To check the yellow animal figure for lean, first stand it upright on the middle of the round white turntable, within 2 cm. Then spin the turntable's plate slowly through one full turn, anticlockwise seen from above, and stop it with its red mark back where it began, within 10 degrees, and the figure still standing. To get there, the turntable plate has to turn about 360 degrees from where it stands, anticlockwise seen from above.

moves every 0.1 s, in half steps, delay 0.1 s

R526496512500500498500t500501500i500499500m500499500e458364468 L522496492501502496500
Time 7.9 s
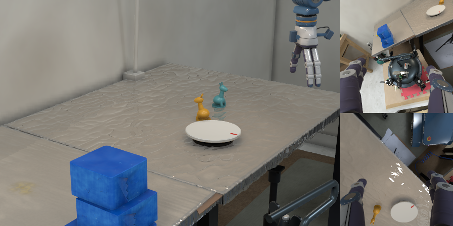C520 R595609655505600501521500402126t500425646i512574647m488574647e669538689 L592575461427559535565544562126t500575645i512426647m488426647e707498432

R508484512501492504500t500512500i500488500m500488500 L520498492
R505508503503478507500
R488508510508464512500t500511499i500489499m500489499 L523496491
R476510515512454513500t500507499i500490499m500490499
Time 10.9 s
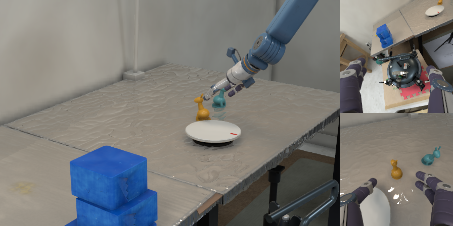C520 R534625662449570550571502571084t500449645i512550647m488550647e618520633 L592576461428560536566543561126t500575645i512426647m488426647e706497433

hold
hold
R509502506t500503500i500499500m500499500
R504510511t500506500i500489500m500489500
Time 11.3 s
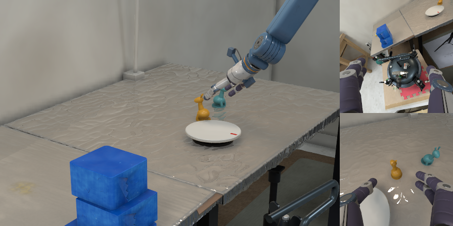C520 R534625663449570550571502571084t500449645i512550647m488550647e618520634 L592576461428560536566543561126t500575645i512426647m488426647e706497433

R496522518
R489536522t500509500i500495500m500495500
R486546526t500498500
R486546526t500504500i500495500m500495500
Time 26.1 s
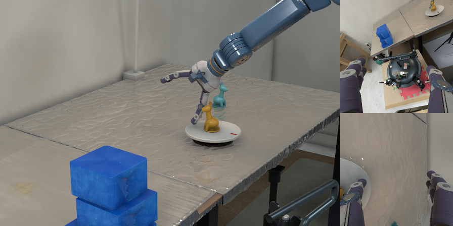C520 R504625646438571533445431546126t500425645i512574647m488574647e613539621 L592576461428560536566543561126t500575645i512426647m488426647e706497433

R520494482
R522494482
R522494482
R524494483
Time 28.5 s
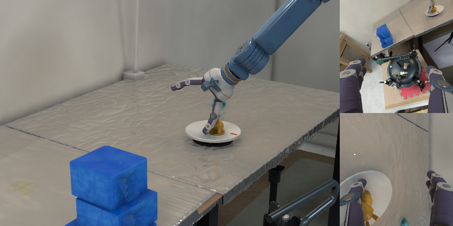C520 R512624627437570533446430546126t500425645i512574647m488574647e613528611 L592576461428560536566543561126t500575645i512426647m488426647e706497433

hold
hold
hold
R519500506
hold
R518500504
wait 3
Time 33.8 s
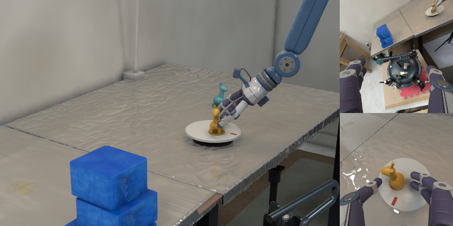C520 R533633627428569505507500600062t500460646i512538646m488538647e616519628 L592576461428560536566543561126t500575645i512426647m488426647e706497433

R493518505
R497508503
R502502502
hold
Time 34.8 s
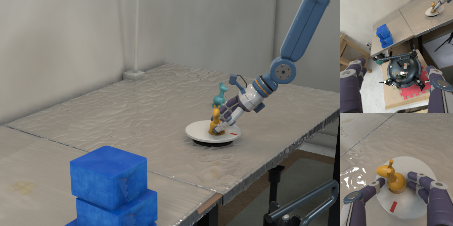C520 R531637627428569505507500600044t500469646i512530647m488530647e615525626 L592576461428560536566543561126t500575645i512426647m488426647e706497433

Rt500505499i500497499m500497499
Rt500508497i500495498m500494498
Rt500507498i500495499
R503498505
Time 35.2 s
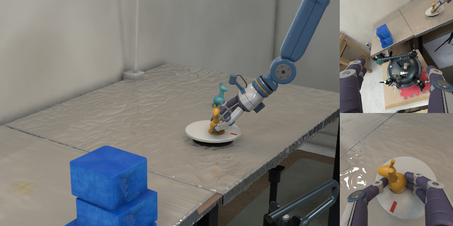C520 R531637627428569505507500600033t500475645i512524646m488526646e615525626 L592576461428560536566543561126t500575645i512426647m488426647e706497433

R503492507500504500500t500507498i500495499m500492498
R500484510500512500500
R498484518500522500500t500508498i500494499m500491498
R496486526502528500500
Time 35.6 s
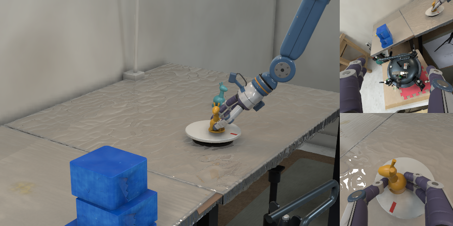C520 R530635628428569508511500599032t500476645i512524646m488526646e615523626 L592576461428560536566543561126t500575645i512426647m488426647e706497433

R498496526502526500500
R501504523502522500500
R505504515502514500500
hold
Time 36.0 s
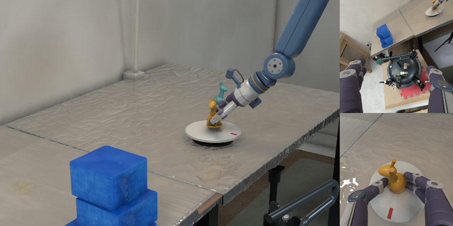C520 R529633632431569521529500596032t500475645i512523646m488525646e615523623 L592576461428560536566543561126t500575645i512426647m488426647e706497433

hold
hold
R507510506504500499500
R509518506
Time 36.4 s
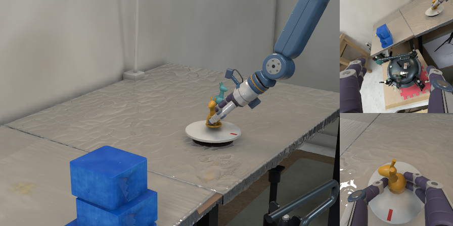C520 R529633633431569523531500595032t500475645i512523646m488525646e614523622 L592576461428560536566543561126t500575645i512426647m488426647e706497433

R509518504504502499500
R507514506504502501500
hold
hold
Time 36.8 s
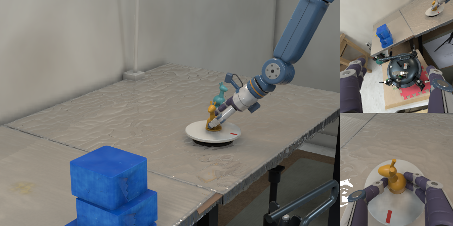C520 R529637633432569525531497595032t500475645i512523646m488525646e614526621 L592576461428560536566543561126t500575645i512426647m488426647e706497433

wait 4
R507504506
hold
Ri500494498
hold
Rt500509498i500493498m500491498
R507502506t500505499i500497499m500495499
R507500506t500499500i500500501m500500501
Rt500498500i500502500m500502500
R507498506t500496500i500504500m500504500
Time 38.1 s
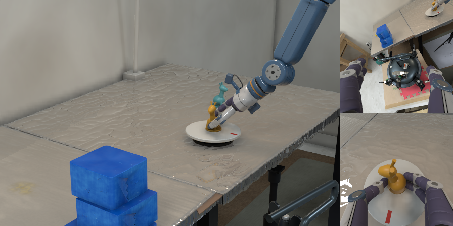C520 R529637633431568525531497595032t500475645i512524646m488525647e614527620 L592576461428560536566543561126t500575645i512426647m488426647e706497433

Rt500489500i500512500m500511500
R507498506t500477500i500524500m500523500
R512492503507494497500t500469500i500532500m500531500
R520484500518486492500t500464500i500537500m500537500
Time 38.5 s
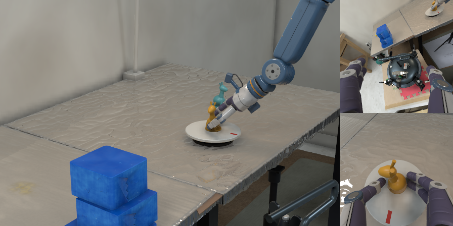C520 R529636633431568525531497595053t500464646i512534647m488535647e614526621 L592576461428560536566543561126t500575645i512426647m488426647e706497433

R526480502527480489500t500470500i500529500m500524500
R528480502527476489500i500517499m500514499
R525482505527476489500t500493499i500507499m500507499
R525484509527478487500t500498499
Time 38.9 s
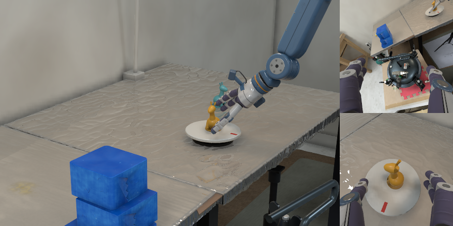C520 R532632632432569526517480597126t500426646i512572647m488570648e615521621 L592576461428560536566543561126t500575645i512426647m488426647e706497433

R524484511529476488500t500500499
R522486513527476487500
R521488517527478487500
R517488518527478487500
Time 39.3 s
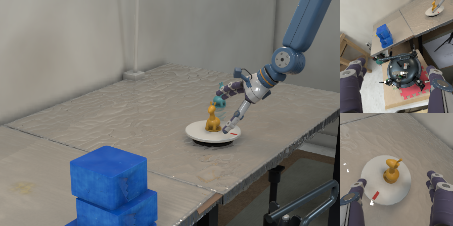C520 R536628633434569528496460591126t500425645i512574647m488575647e616516623 L592576461428560536566543561126t500575645i512426647m488426647e706497433

R512490519527476487500
R509492523527476487500
R505494524527478487500
R501496525527478487500
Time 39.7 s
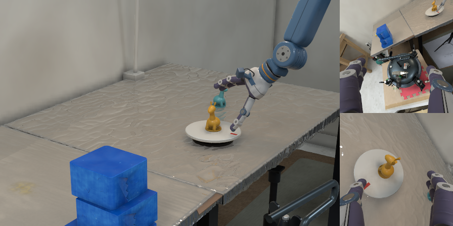C520 R538626636435570530476444579126t500425645i512574647m488575647e618513626 L592576461428560536566543561126t500575645i512426647m488426647e706497433

R495498525528476486500
R490500527526476485500
R487500524526478485500
R486502519525478487500
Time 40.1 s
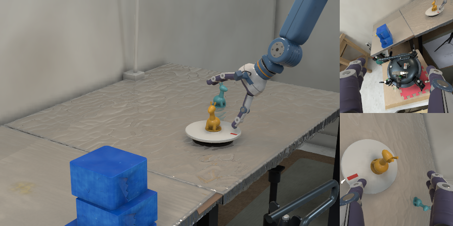C520 R535625641437570532457433561126t500425645i512574647m488575647e618514628 L592576461428560536566543561126t500575645i512426647m488426647e706497433

R489504514521482490500
R498510510511490494500
R507512506
R509512504
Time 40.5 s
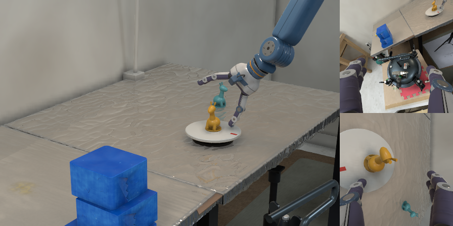C520 R531626643438571534445430545126t500425645i512574647m488575647e617517628 L592576461428560536566543561126t500575645i512426647m488426647e706497433

hold
R509508506t500499500
hold
R509508506
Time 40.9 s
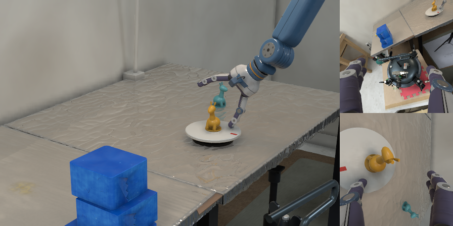C520 R531626643438571534445430545126t500426645i512574647m488575647e617518627 L592576461428560536566543561126t500575645i512426647m488426647e706497433

hold
R509508508t500497500
R506510510t500497499
R505510513t500496499
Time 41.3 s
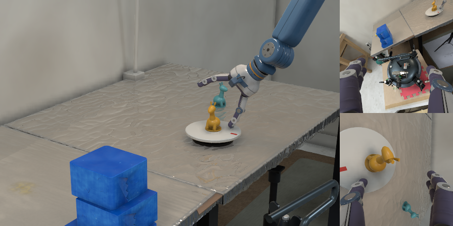C520 R532626643438571533445430545126t500427646i512574647m488575647e617518627 L592576461428560536566543562126t500575645i512426647m488426647e706497433

R504512517t500496498
R504512521
R501512523t500495497
R499510524t500494497
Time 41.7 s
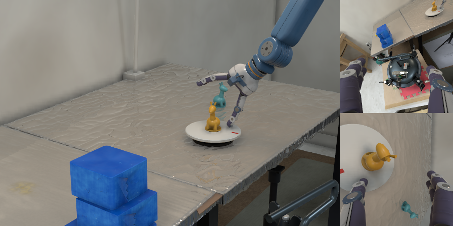C520 R531626645438571533444430545126t500427647i512574647m488575647e617518629 L592576461428560536566543561126t500575645i512426647m488426647e706497433

R499510524
R497510522t500493497
R498510520
R496510520t500493497
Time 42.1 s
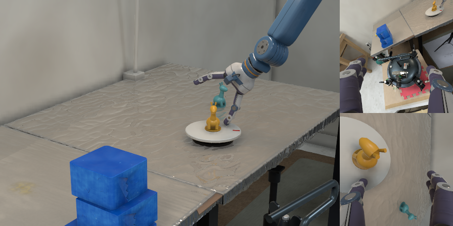C520 R529626649438571533444430545126t500427646i512574647m488575647e617520631 L592576461428560536566543561126t500575645i512426647m488426647e706497433

R496510520
R496512518
R494512517
R495512515502502500500
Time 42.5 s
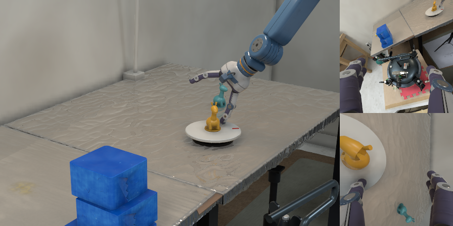C520 R525626652438571533444430545126t500425645i512574647m488575647e617522631 L592576461428560536566543561126t500575645i512426647m488426647e706497433

R495512513
R494510509t500495498
R494510507
R495510505
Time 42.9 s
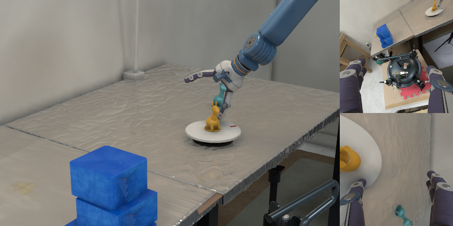C520 R522626654439572534444431546126t500424645i512574647m488575647e616525631 L592576461428560536566543562126t500575645i512426647m488426647e706497433

R495510503
R496510501500500502500
R496508499
R498508498
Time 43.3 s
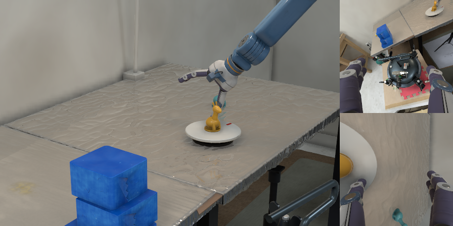C520 R517626654439572533444431546126t500425645i512574647m488575647e615528629 L592576461428560536566543561126t500575645i512426647m488426647e706497433

R499508496502500502500
R499506494t500496498
R500506492
R502506490
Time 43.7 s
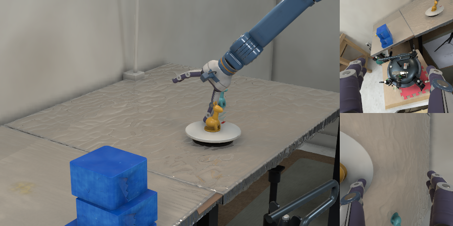C520 R513626653439572533443431546126t500424645i512574647m488575647e614532627 L592576461428560536566543561126t500575645i512426647m488426647e706497433

R502506490
R504504489
R505504487
R507504487
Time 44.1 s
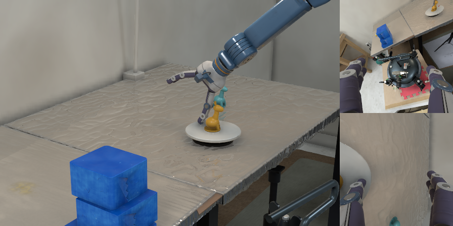C520 R509626651439572533444431546126t500424645i512574647m488575647e613537625 L592576461428560536566543561126t500575645i512426647m488426647e706497433

R509504486t500497499
R509504486
R510504484
R512504482t500498499
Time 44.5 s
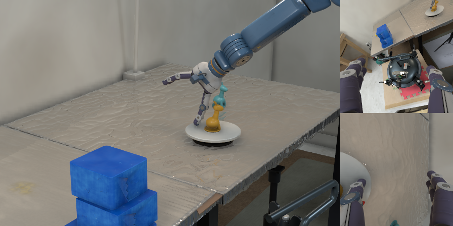C520 R506626648439572533444431546126t500424645i512574647m488575647e613540622 L592576461428560536566543561126t500575645i512426647m488426647e706497433

R514504483
R516504483
R518504481t500499499
R520504482
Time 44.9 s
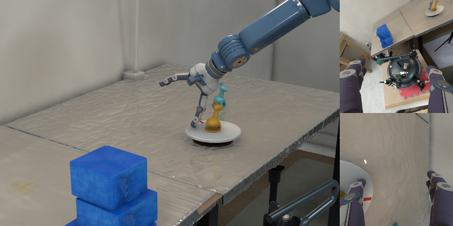C520 R504626644439572533443432546126t500424645i512574647m488575647e613543619 L592576461428560536566543561126t500575645i512426647m488426647e706497433

R522502484
R522502484t500499500
R522502482
R525502481
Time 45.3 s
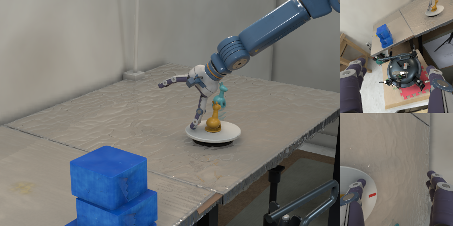C520 R503626640439572533443432546126t500424645i512574647m488575647e613543617 L592576461428560536566543561126t500575645i512426647m488426647e706497433

R526502483
R528504484t500499500
R528504486t500499500
R530504486t500499500
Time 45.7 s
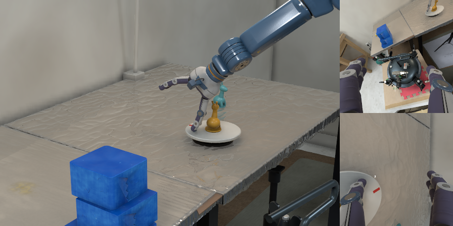C520 R504626635439572533443432546126t500425646i512574647m488575647e612541615 L592576461428560536566543561126t500575645i512426647m488426647e706497433

R530504486t500499499
R530504486
R531504488
R533504489
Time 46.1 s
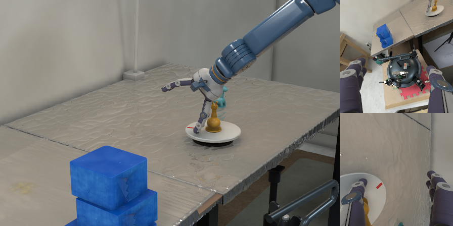C520 R506626631439572533443432546126t500426646i512574647m488575647e612538613 L592576461428560536566543561126t500575645i512426647m488426647e706497433

R533504491t500496498
R533504491
R534504493
R536504493t500496498
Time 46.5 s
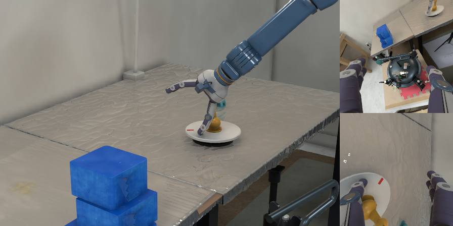C520 R509627628439572533443431546126t500427646i512574647m488575647e612534612 L592576461428560536566543561126t500575645i512426647m488426647e706497433

R536506495503502505500t500496499
R535506497
R535506499t500495499
R535508501t500495498
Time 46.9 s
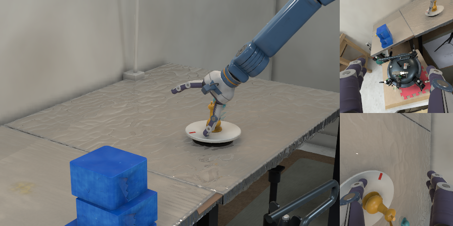C520 R513626626438571534444430545126t500426646i512574647m488575647e613530611 L592576461428560536566543561126t500575645i512426647m488426647e706497433

R534508503t500495498
R534510505
R533510507
R535510508t500495497
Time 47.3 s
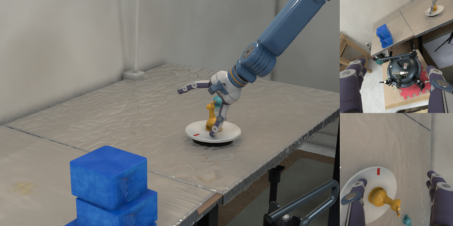C520 R517626626438571534445430545126t500426646i512574647m488575647e613526611 L592576461428560536566543561126t500575645i512426647m488426647e706497433

R533510509
R530510513t500494497
R532510513
R532510515
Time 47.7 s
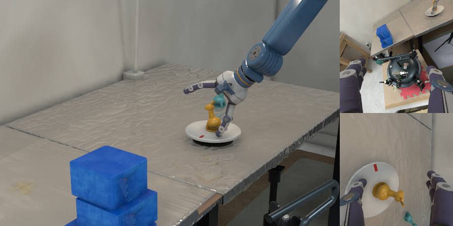C520 R522626626438571534445430545126t500425645i512574647m488575647e614523612 L592576461428560536566543561126t500575645i512426647m488426647e706497433

R529510517t500494498
R525510516
R523510515
R521512515
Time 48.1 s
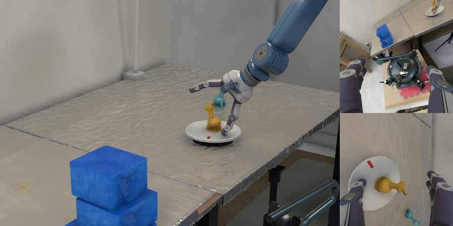C520 R526626628438571534445430545126t500425646i512574647m488575647e614520614 L592576461428560536566543561126t500575645i512426647m488426647e706497433

R518512512
R516512510
hold
hold
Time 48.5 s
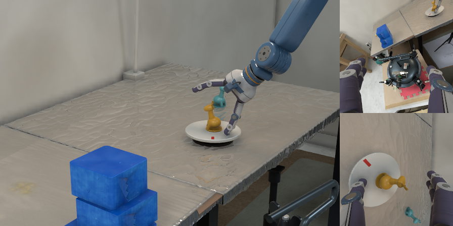C520 R527626629438571534445430546126t500426646i512574647m488575647e615519615 L592576461428560536566543561126t500575645i512426647m488426647e706497433

Rt500493497
hold
R510512508
R512512509t500493496
R514512511
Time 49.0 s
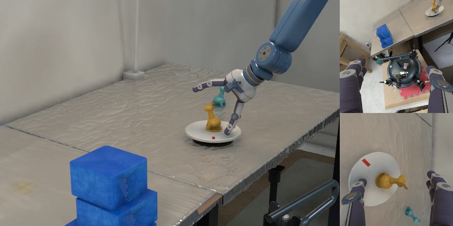C520 R528626630438571534445430546126t500425646i512574647m488575647e615519615 L592576461428560536566543561126t500575645i512426647m488426647e706497433

R517512514
R519512516
R520512521
R520512523t500493497
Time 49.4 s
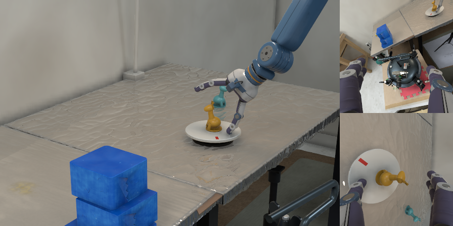C520 R529626632438571534445430546126t500425645i512574647m488575647e615518617 L592576461428560536566543561126t500575645i512426647m488426647e706497433

R519512525
R517512524
R515512526
R513512525
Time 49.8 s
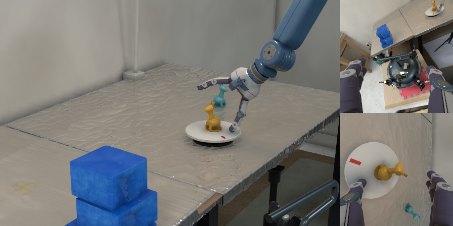C520 R531626635438571533445430546126t500425645i512574647m488575647e616517620 L592576461428560536566543561126t500575645i512426647m488426647e706497433

R513512527
R511512527
R508512528t500494498
R509512526
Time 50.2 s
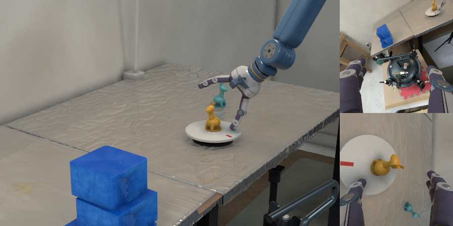C520 R532626640438571533445430546126t500424645i512574647m488575647e616517624 L592576461428560536566543561126t500575645i512426647m488426647e706497433

R507512524
R506512520
R507512516
R508512512
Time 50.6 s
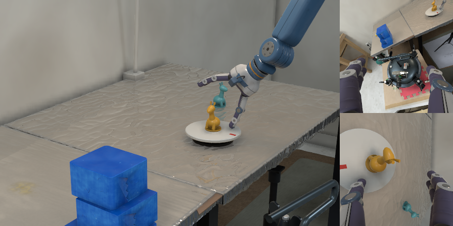C520 R532626643438571534445430546126t500424645i512574647m488575647e617517627 L592576461428560536566543562126t500575645i512426647m488426647e706497433

Rt500495498
hold
Rt500496498
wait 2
R509502506
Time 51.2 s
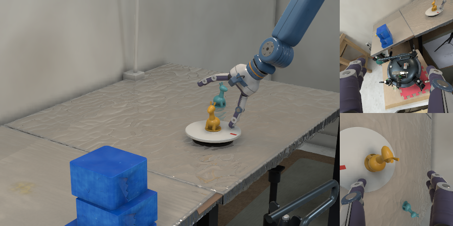C520 R532626643438571534445430546126t500424646i512574647m488575647e617517627 L592576461428560536566543561126t500575645i512426647m488426647e706497433

R511488506
R517466506502500502500
R526448504t500502501
R542444503t500504502
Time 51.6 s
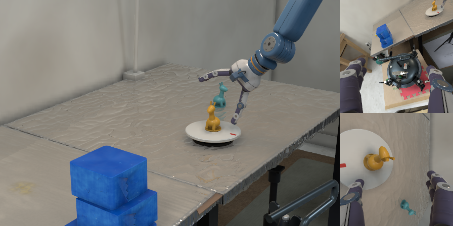C520 R533621643438571533445430545126t500420644i512574647m488575647e618514629 L591576461428560536566543561126t500575645i512426647m488426647e706497433

R554446504
R556458504t500503501
R554470504500500500500
R550482505
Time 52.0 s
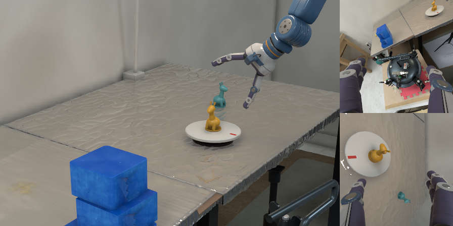C520 R543610643437570533445430545126t500425646i512574647m488575647e625502636 L592576461428560536566543561126t500575645i512426647m488426647e706497433

R542488503
R526496504
hold
hold
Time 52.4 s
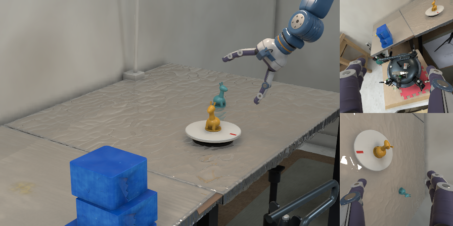C520 R549607642437570533445430545126t500425646i512574647m488575647e630498641 L592576461428560536566543561126t500575645i512426647m488426647e706497433

hold
hold
hold
R507500508
R509502508
